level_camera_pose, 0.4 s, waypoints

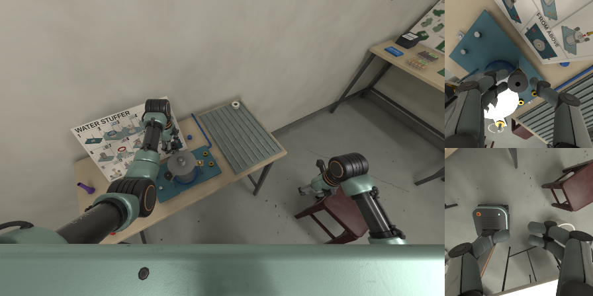R 346 684 227, 0 100 1, 100 0 7, 26, tips 0 -22 130, 12 21 131, -12 21 131. L -226 695 457, 0 100 0, 26 0 96, 35, tips 0 27 146, 12 -26 147, -12 -26 147. Base. Head 0 57. Camera 1654, 0 84 54, 100 0 0
R587671307500600501600500507026t500500500i500500500m500500500 L443674364500600500526500596035t500500500i500500500m500500500 B500500500 E500500

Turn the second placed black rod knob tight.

Rt500499501 L443674364500600500530500595025t500495500i500506500m500504500
